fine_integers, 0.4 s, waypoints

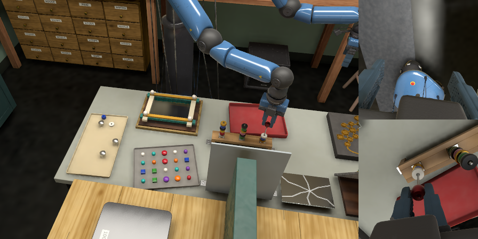R 664 -81 170, 0 1 -100, -84 -54 0, 20. L 546 527 170, 0 0 -100, 57 -82 0, 94. Base. Camera 1187 -816 1078, -58 36 -73, 53 85 0
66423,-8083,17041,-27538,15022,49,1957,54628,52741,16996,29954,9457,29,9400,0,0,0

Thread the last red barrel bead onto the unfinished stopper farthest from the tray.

66386,-7978,16377,-27546,15021,50,1069,54652,52779,16963,29959,9460,35,9400,7,17,2
